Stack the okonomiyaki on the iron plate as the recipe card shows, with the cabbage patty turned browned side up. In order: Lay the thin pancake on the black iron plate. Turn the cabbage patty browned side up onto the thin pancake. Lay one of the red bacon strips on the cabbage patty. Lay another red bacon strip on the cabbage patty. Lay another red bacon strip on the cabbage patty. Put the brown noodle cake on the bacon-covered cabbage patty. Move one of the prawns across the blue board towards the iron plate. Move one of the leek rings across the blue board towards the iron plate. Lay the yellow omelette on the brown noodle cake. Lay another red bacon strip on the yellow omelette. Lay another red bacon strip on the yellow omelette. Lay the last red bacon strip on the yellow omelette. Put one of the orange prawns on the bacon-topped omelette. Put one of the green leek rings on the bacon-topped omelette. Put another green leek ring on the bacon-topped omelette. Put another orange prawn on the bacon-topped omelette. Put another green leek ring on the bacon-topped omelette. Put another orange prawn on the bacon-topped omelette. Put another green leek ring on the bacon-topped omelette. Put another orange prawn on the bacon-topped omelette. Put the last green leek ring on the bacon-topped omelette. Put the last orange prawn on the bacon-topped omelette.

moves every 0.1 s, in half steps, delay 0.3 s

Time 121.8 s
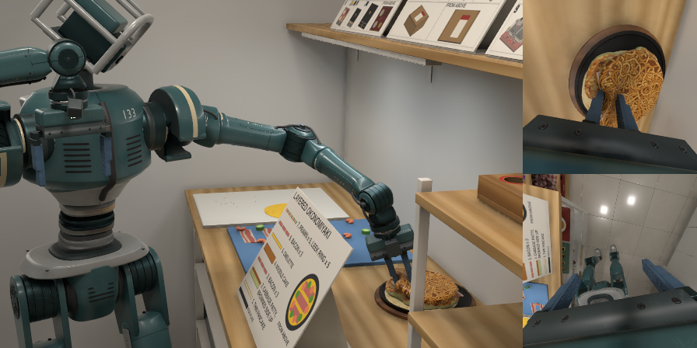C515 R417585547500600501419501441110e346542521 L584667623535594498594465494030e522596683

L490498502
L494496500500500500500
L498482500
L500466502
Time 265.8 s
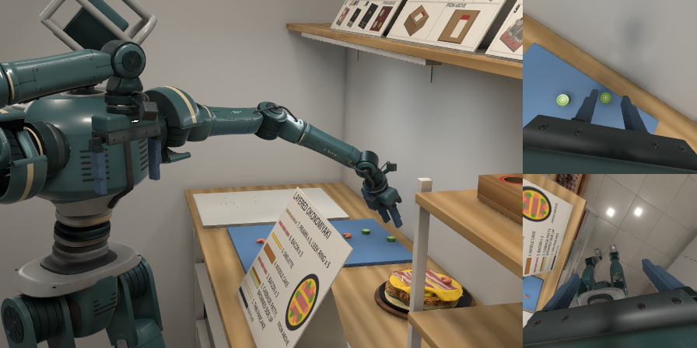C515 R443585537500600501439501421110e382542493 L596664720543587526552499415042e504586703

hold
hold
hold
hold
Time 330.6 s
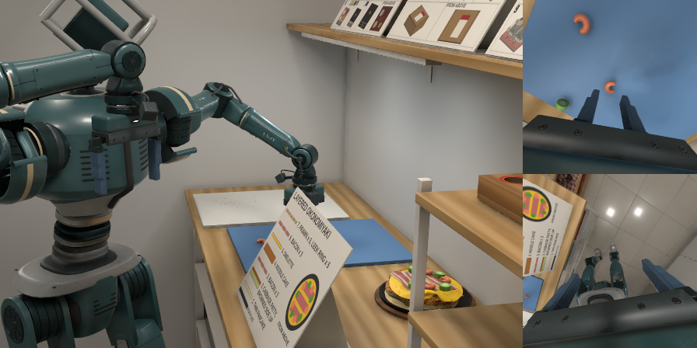C515 R443585537500600501439501421110e382542493 L529666704501600500580499560038e467575726

hold
hold
hold
hold
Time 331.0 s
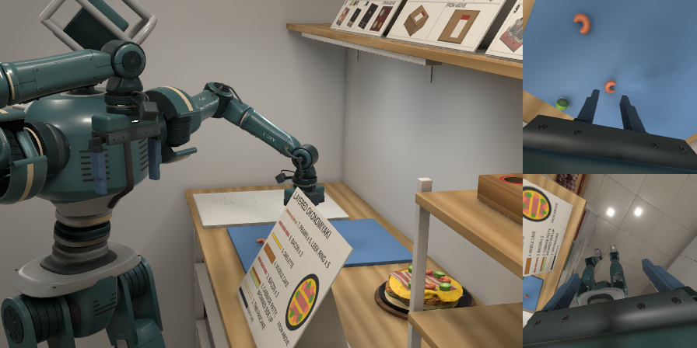C515 R443585537500600501439501421110e382542493 L529666704501600500580499560038e467575726

hold
hold
hold
hold
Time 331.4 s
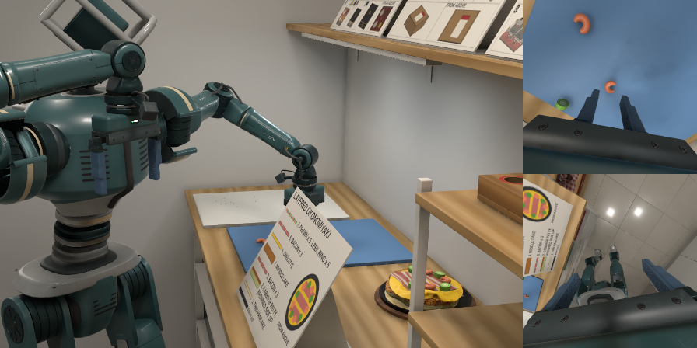C515 R443585537500600501439501421110e382542493 L529666704501600500580499560038e467575726

hold
hold
hold
hold
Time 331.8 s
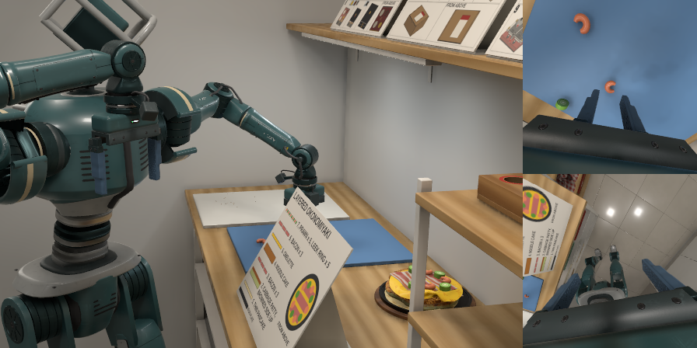C515 R443585537500600501439501421110e382542493 L529666704501600500580499560038e467575726

hold
hold
hold
hold
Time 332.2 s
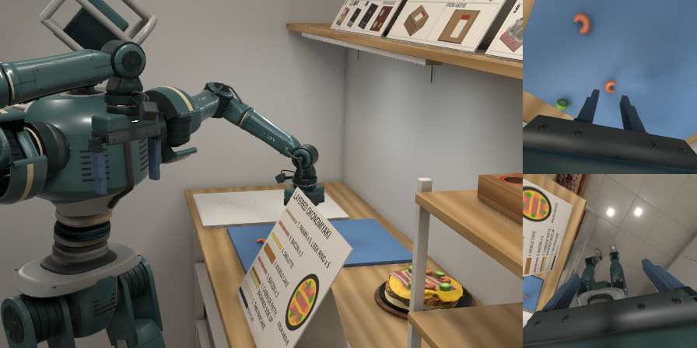C515 R443585537500600501439501421110e382542493 L529666704501600500580499560038e467575726

hold
hold
hold
hold
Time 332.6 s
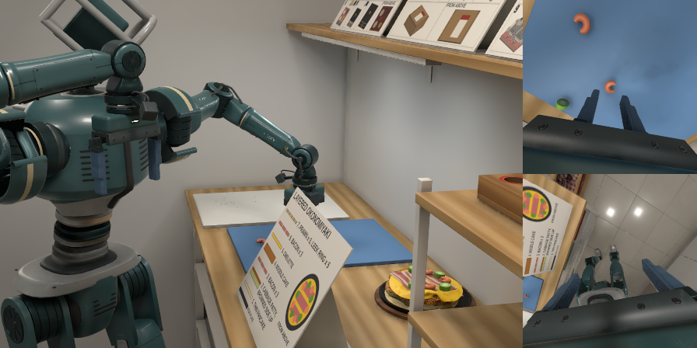C515 R443585537500600501439501421110e382542493 L529666704501600500580499560038e467575726

L499522502
L499542502
L499548502e523514494
L500542500
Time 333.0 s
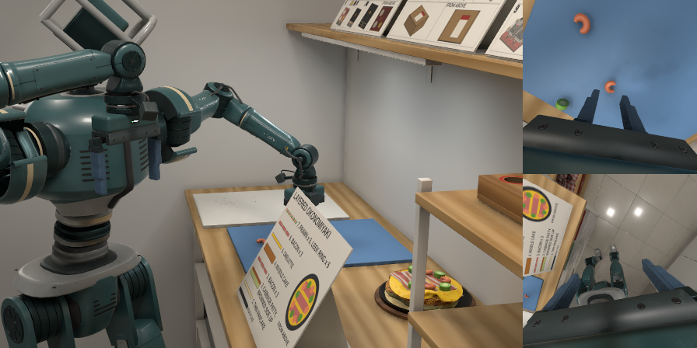C515 R443585537500600501439501421110e382542493 L529668704501600500580499560038e468576726

L500532500
L499522502
L500510500
hold
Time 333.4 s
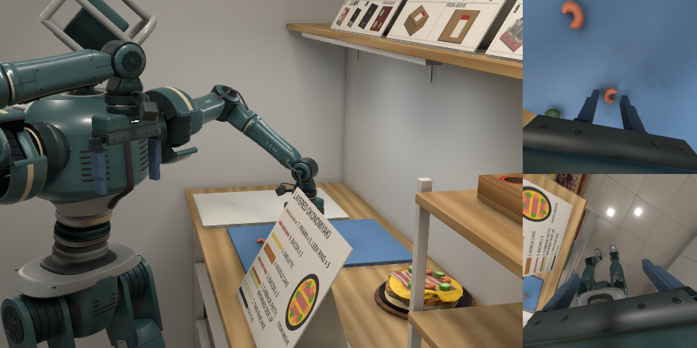C515 R443585537500600501439501421110e382542493 L529677705500600500580499560038e472577724

L500502500500500500496
hold
L502502501500500500496
hold
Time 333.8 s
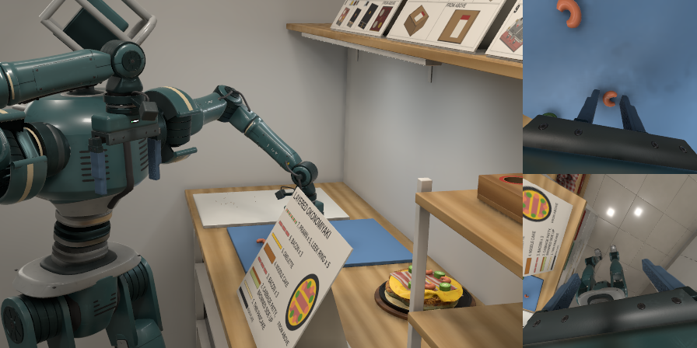C515 R443585537500600501439501421110e382542493 L529678705500600500580500560034e473578724

L504502501501500498496
hold
L502502501500500500496
hold
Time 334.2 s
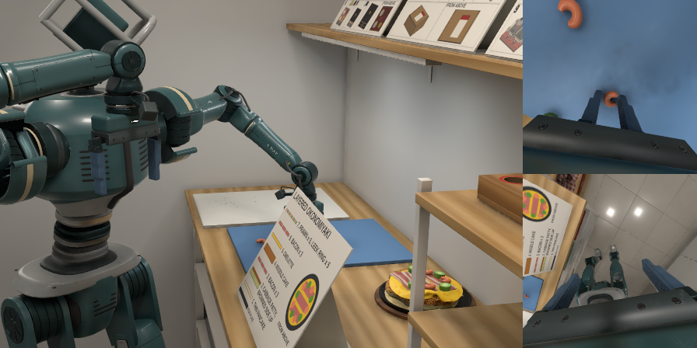C515 R443585537500600501439501421110e382542493 L529678704500600500580500559027e473578724

L501502502502500501496
hold
hold
L502502501501498498496
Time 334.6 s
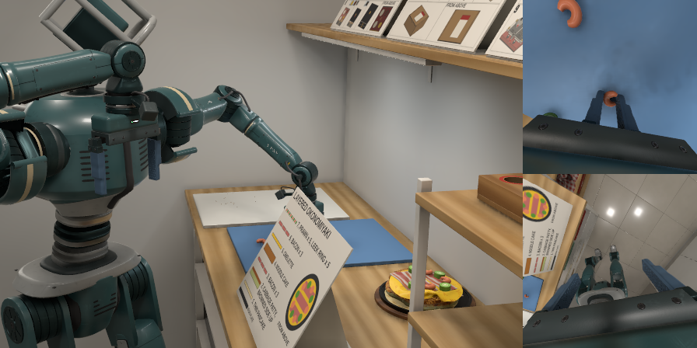C515 R443585537500600501439501421110e382542493 L529678704500600500581500559022e473578724

hold
L502502501500500500505
hold
hold
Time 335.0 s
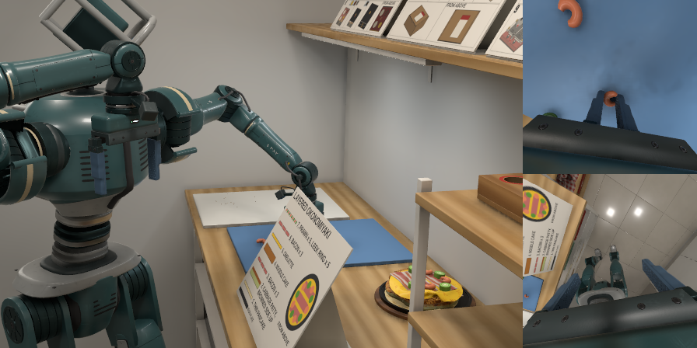C515 R443585537500600501439501421110e382542493 L529678704500600501580499560021e473578724

hold
hold
hold
hold
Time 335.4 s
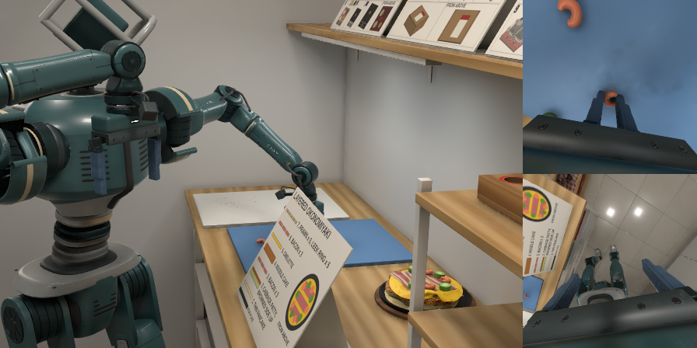C515 R443585537500600501439501421110e382542493 L529678704500600500580500560021e473578724

L500476500
L502448499
L506432487
L515432469e486500504
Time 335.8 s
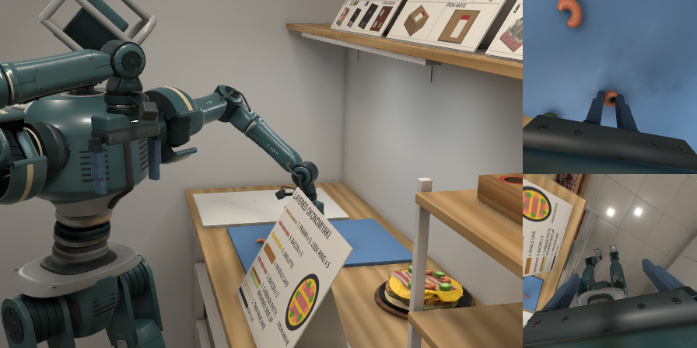C515 R443585537500600501439501421110e382542493 L530676704500600501580499560021e472577724

L536454440
L554480411
L561494397
L561498395500502500500
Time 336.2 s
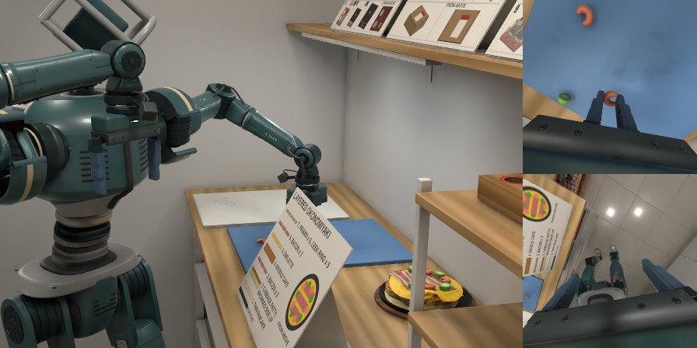C515 R443585537500600501439501421110e382543493 L534663697501600501580499560021e471577725

L561498397
L561496397
L561496395
L561496395e577508428
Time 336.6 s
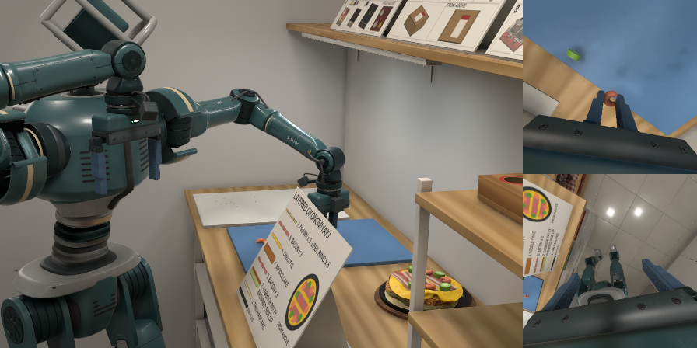C515 R443585537500600501439501421110e382543493 L547661675500600501581500559021e491579715

L561496397e571504418
L561496397499502498500e567506411
L561498397
L561496397
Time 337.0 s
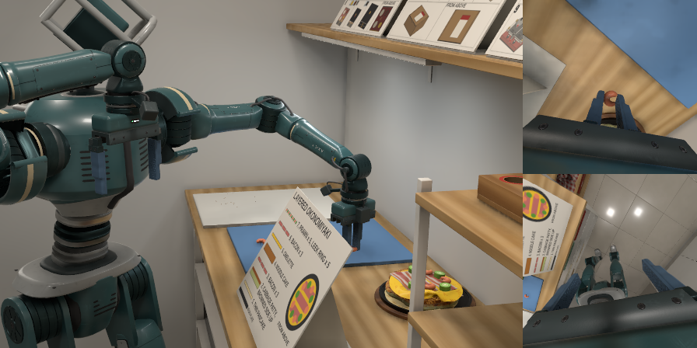C515 R443585537500600501439501421110e382542493 L561660651500600501581500559021e508581698

L558496398
L556500404
L544514427
L528530454
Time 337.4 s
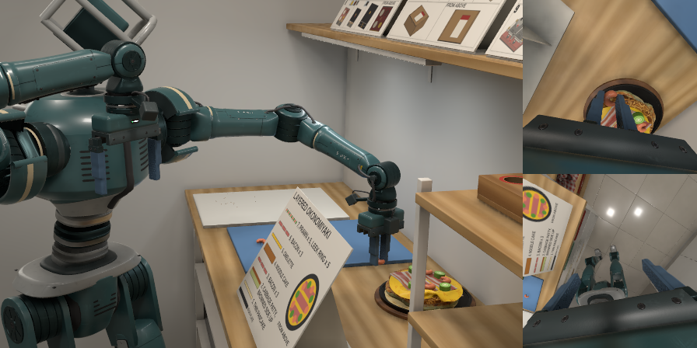C515 R443585537500600501439501421110e382542493 L574660629500600500581500558021e520584675

L514534479
L504528495500500500511
L501516502
hold
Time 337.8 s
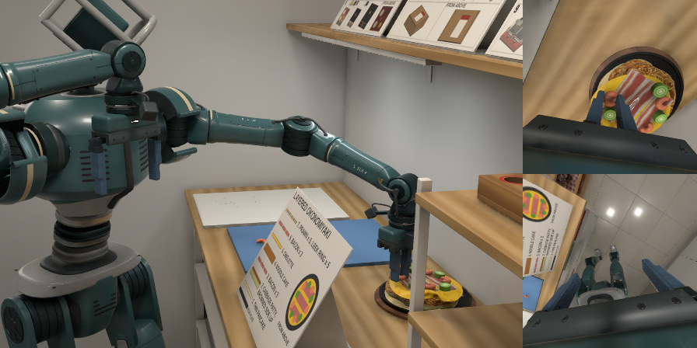C515 R443585537500600501439501421110e382542493 L581665617500600500581500558021e523589659

hold
hold
hold
hold
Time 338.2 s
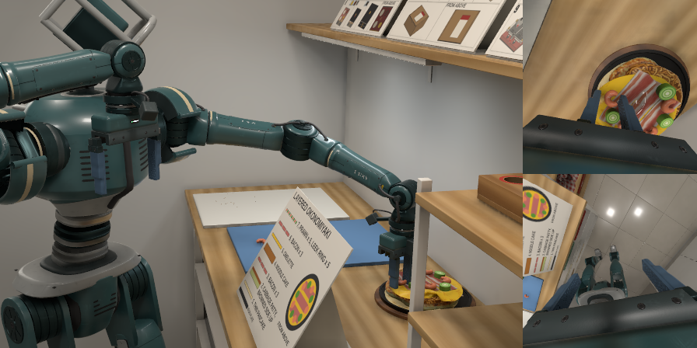C515 R443585537500600501439501421110e382542493 L581666617500600500581500558032e523590658

hold
hold
hold
L497476503
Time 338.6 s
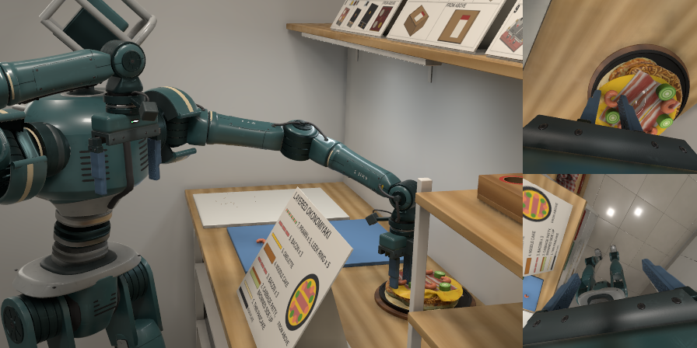C515 R443585537500600501439501421110e382542493 L581666617500600501581500558032e523590658

L492456512500496500496
L477464543498484499500
L460482576496472499497
L450494596496466499500
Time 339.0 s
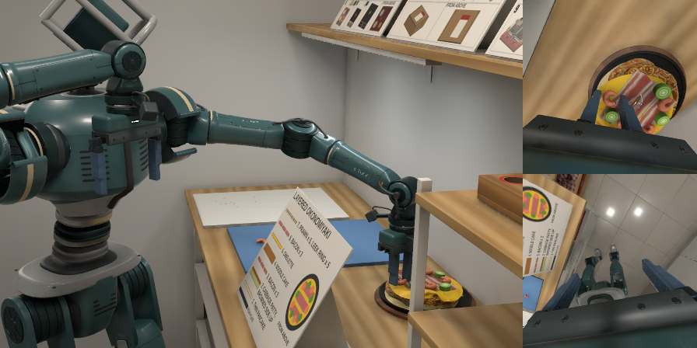C515 R443585537500600501439501421110e382542493 L580662618500600501581499559028e523587662

L446498601496466501496
L444500601496464501500
L445500599496464501496
L443500598494464500500
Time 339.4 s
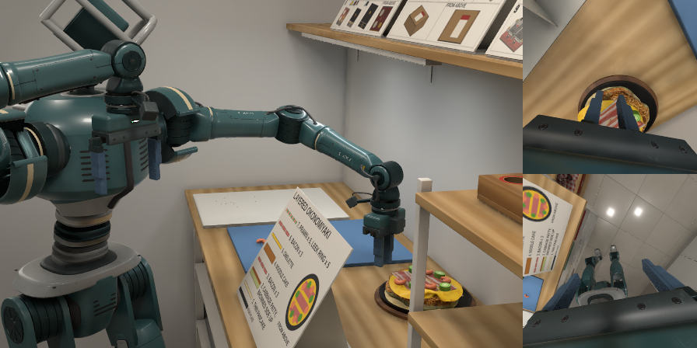C515 R443585537500600501439501421110e382542493 L570659638502600498565501576021e515583686

L439500597494462500495
L433502591495458503500
L425504583495454505497e418486568
Re500500500 L412508567493452504500e410492562
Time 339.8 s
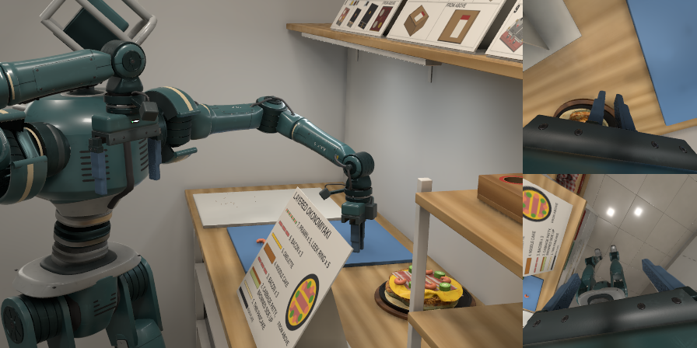C515 R443585537500600501439501421110e382542493 L557659659503600494540504591012e500581707

L403512547493450504497
L400516522493450504500
L405518504493452504497
L426512496495462503500
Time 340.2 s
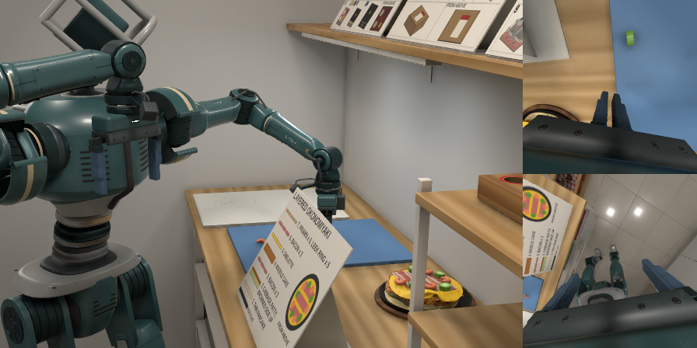C515 R443585537500600501439501421110e382542493 L538661674504599490504510599001e480578721

L449508496497476503500e468498510
L473506499497488503500
hold
hold
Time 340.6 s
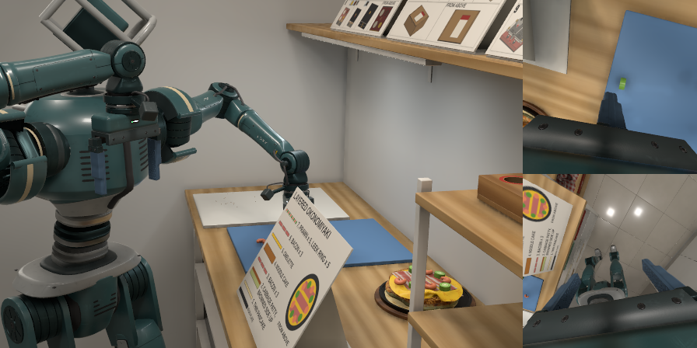C515 R443585537500600501439501421110e382543493 L521664674505599487476514596000e469576725

hold
hold
hold
hold
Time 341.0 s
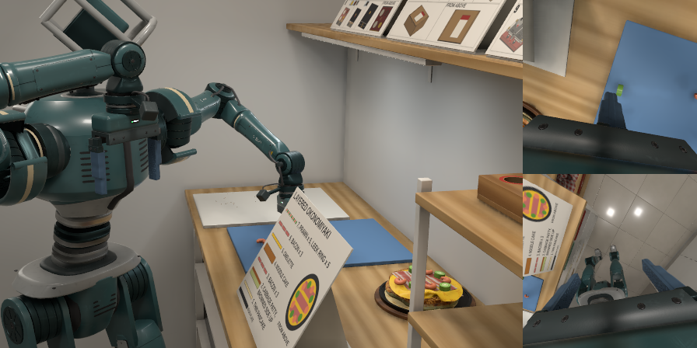C515 R443585537500600501439501421110e382543493 L520664674504599486474515595000e468576726

hold
hold
hold
hold
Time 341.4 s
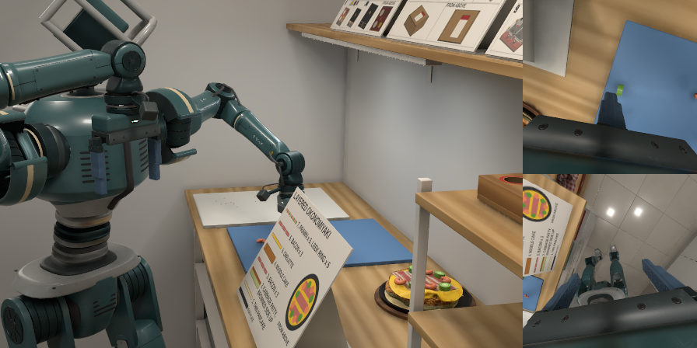C515 R443585537500600501439501421110e382543493 L521664674504599486474515595000e468576726

hold
hold
hold
hold
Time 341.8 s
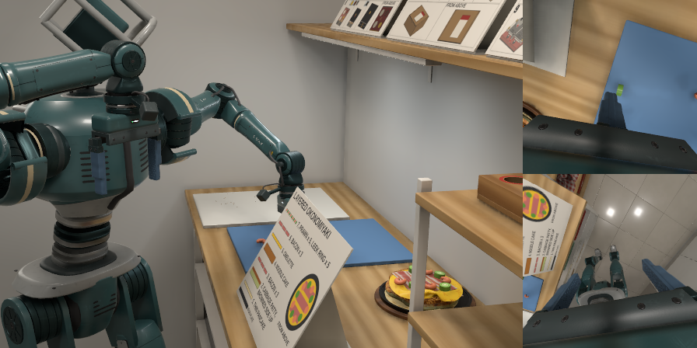C515 R443585537500600501439501421110e382543493 L521664674504599486474515595000e468576726

hold
hold
hold
hold
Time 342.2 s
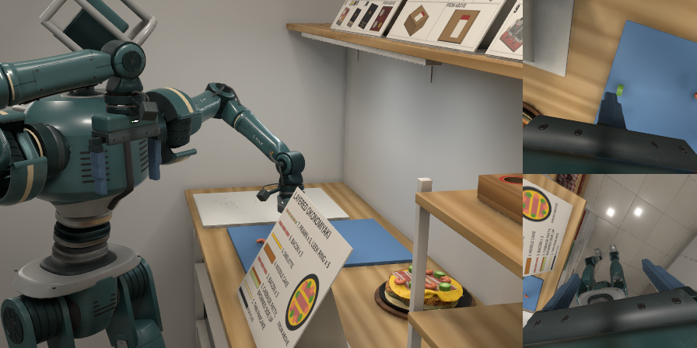C515 R443585537500600501439501421110e382543493 L521664674504599486474515595000e468576726

hold
hold
hold
hold
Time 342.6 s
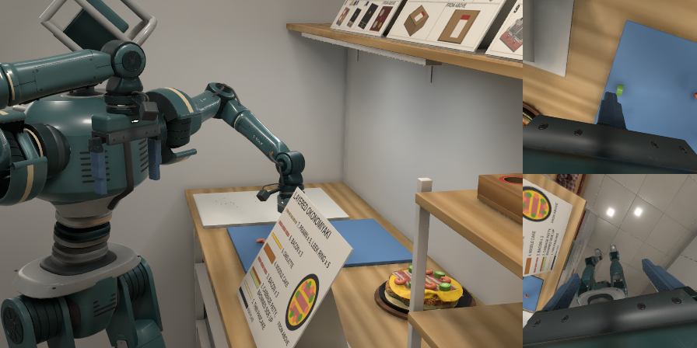C515 R443585537500600501439501421110e382543493 L521664674504599486474515595000e468576726

hold
hold
hold
hold
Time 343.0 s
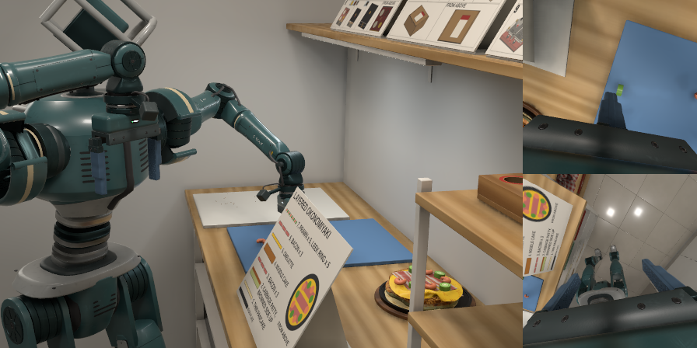C515 R443585537500600501439501421110e382543493 L521664674504599486474515595000e468576726

L502520492
L506538487
L505542491
L503536497
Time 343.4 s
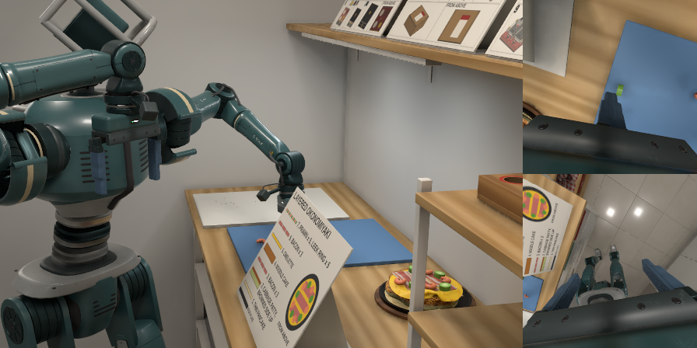C515 R443585537500600501439501421110e382543493 L521666673504599486474515595000e469576725

L498524506
L494512515
L493504519
L495500519
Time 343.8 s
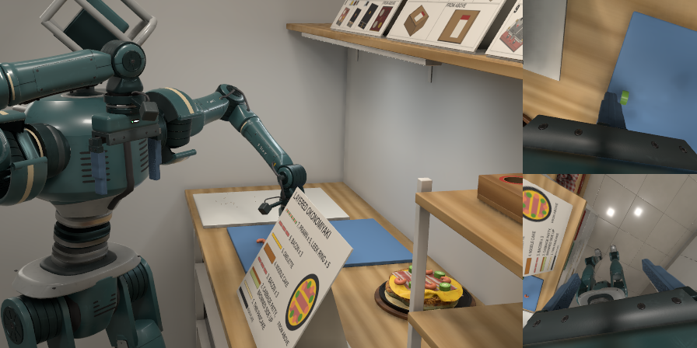C515 R443585537500600501439501421110e382543493 L521674672504599486474515595000e475577723

L495500519
L493500517
L495500511
hold
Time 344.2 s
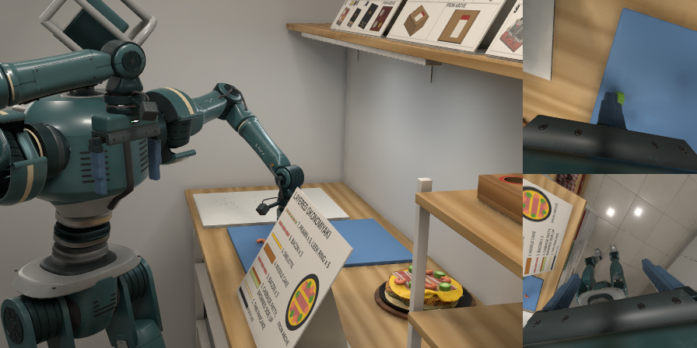C515 R443585537500600501439501421110e382543493 L520674677504599486474515595000e472576724

hold
hold
hold
hold
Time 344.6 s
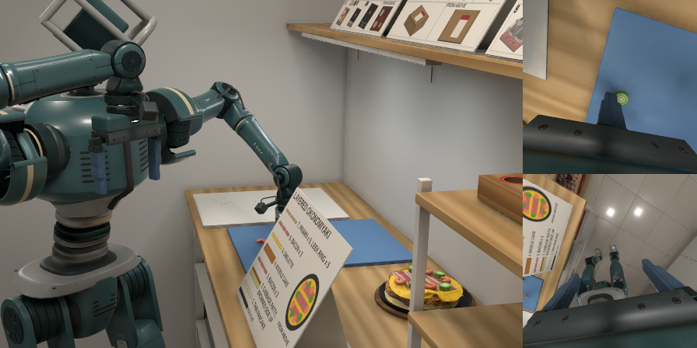C515 R443585537500600501439501421110e382543493 L519674678504599486474515595000e471575725

hold
hold
L499482502502512499510e486504504
L499468504503526497509
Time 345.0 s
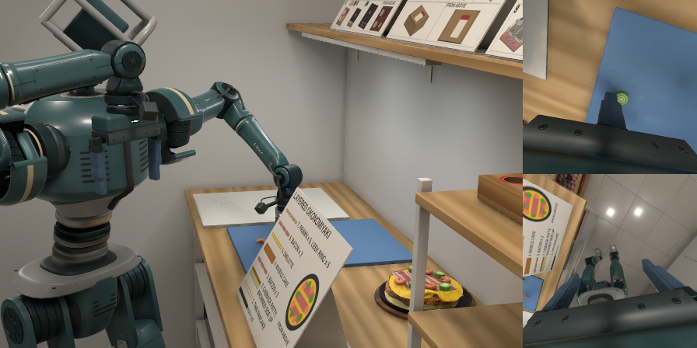C515 R443585537500600501439501421110e382543493 L519674678504599486474515595000e471575725

L499476504505544495500
L498490506507558496506
L498498506507564496500
L498498508507566496506e502500499
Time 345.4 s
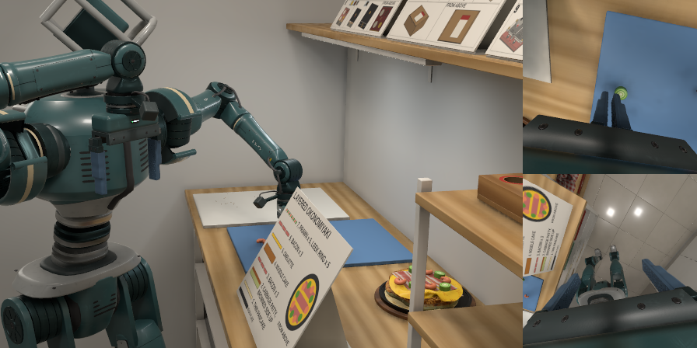C515 R443585537500600501439501421110e382543493 L519670679504599488493513599008e468575726

L498498508505566495500
L498498506505564495506
L496498505507566498500
L496498507507566498505
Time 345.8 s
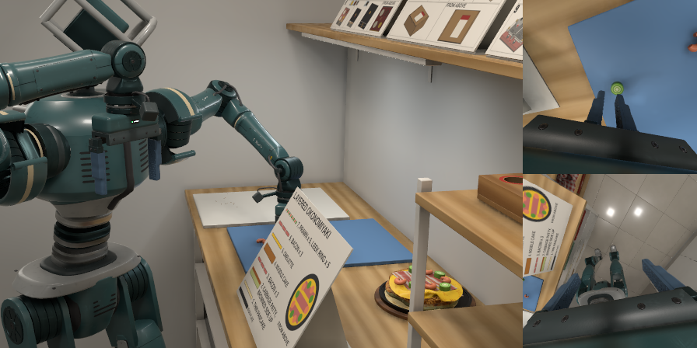C515 R443585537500600501439501421110e382543493 L519669680503600492542507590020e469574725

L498498508507566498500e499496502
L498498508506566500506
L498498506506564500500
L498498508506564502504
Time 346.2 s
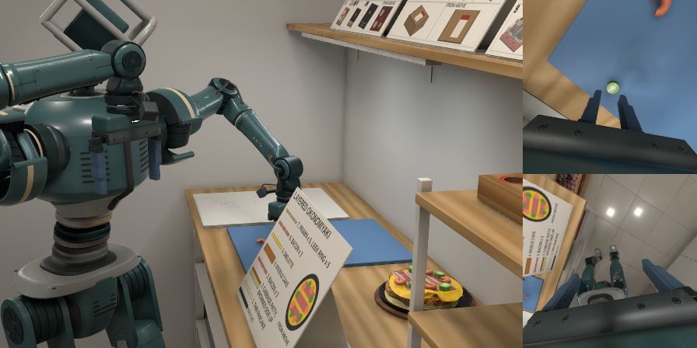C515 R443585537500600501439501421110e382542493 L518669682502600496581501559031e469573725

L498496506504558501500e501502498
L499498504504548501500
L499498502502528501500
hold
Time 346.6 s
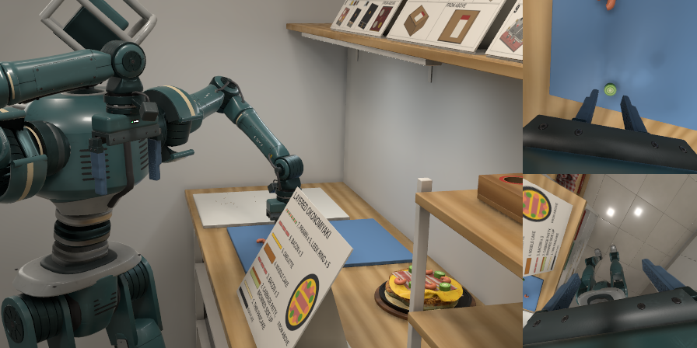C515 R443585537500600501439501421110e382542493 L518668683500600500599500515041e471571725

hold
hold
hold
hold
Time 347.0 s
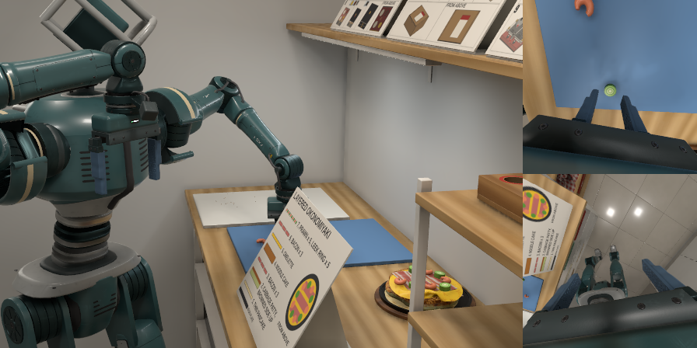C515 R443585537500600501439501421110e382543493 L518668683500600500600500502041e471571724

hold
hold
hold
hold
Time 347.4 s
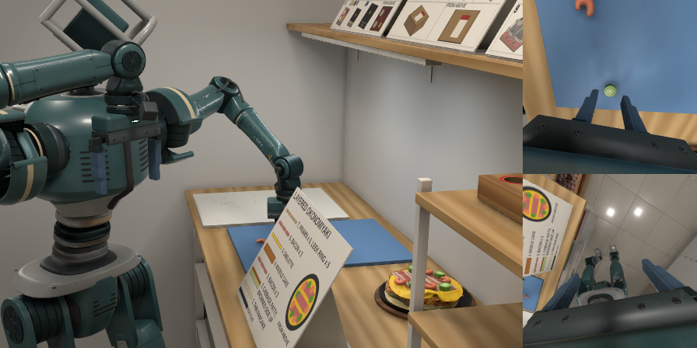C515 R443585537500600501439501421110e382543493 L518668683500600501600500503041e471571724

hold
hold
hold
hold
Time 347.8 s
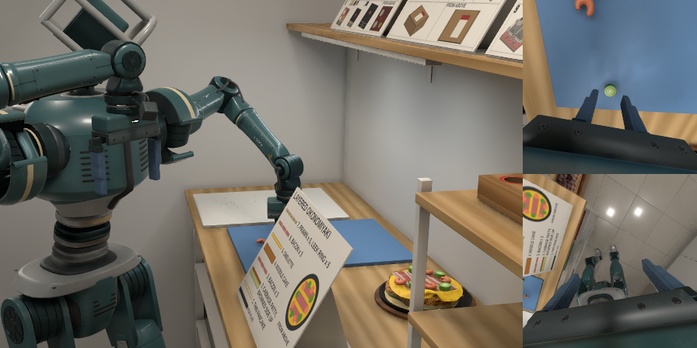C515 R443585537500600501439501421110e382543493 L518668683500600501600500503041e471571724

hold
hold
hold
hold
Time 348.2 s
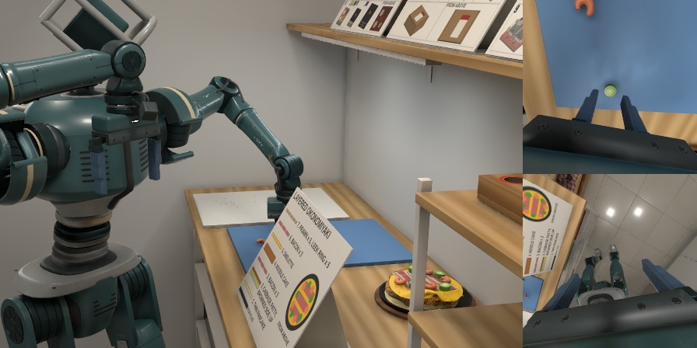C515 R443585537500600501439501421110e382543493 L518668683500600500600500503041e471571724

hold
hold
L501518498
L503536497
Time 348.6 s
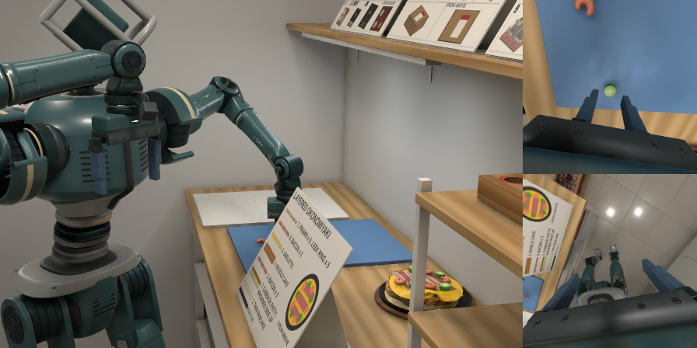C515 R443585537500600501439501421110e382543493 L518668683500600500600500503041e471571724

L505542497
L502536499
L500526500
L500518500
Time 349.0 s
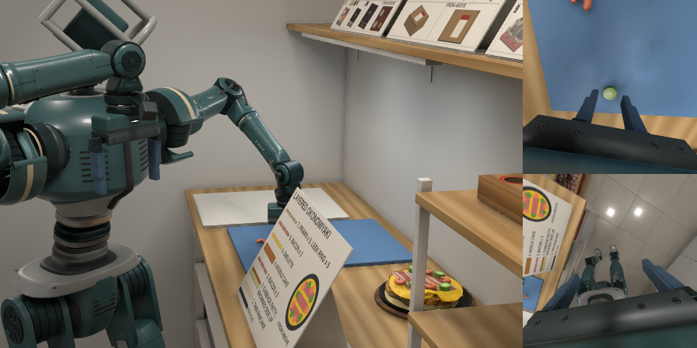C515 R443585537500600501439501421110e382543493 L518674683500600501600500503041e475573723

hold
hold
L500504500500500500496
hold
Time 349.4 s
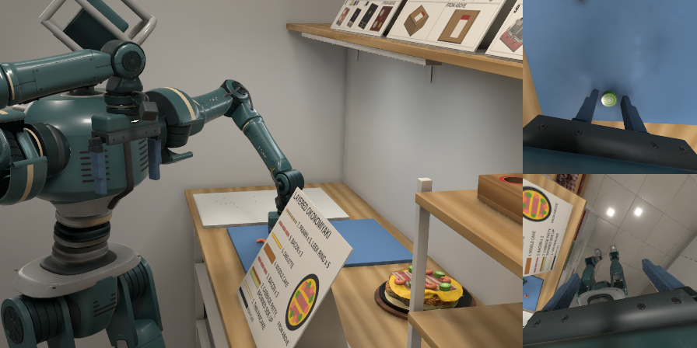C515 R443585537500600501439501421110e382543493 L518678683500600501600500503041e478574722

L500504500500500500496
hold
L502504501500500500496
hold
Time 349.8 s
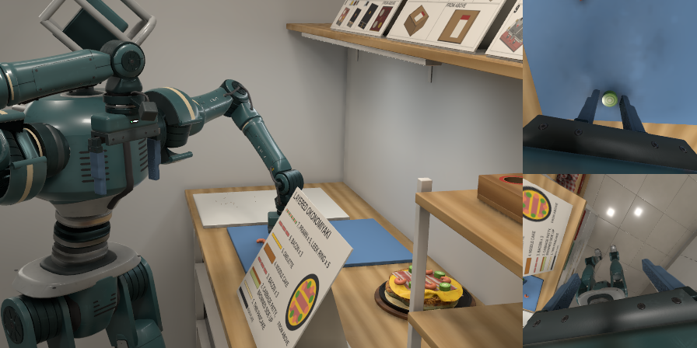C515 R443585537500600501439501421110e382543493 L518678683500600500600500503034e478574722

L500504500500500500496
hold
L500504500500500500496
hold
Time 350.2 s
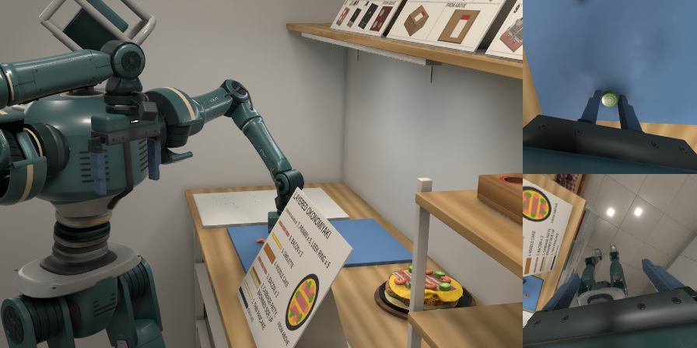C515 R443585537500600501439501421110e382543493 L518678683500600500600500503027e478574722

L500504500500500500496
hold
L500504500500500500496
hold
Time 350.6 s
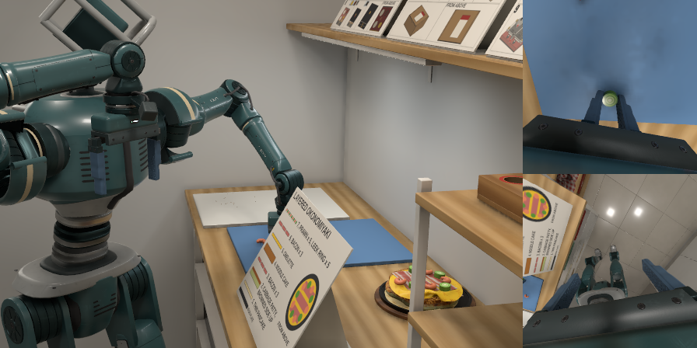C515 R443585537500600501439501421110e382543493 L518678683500600500600500503024e478574722

L500504500500500500505
hold
hold
hold
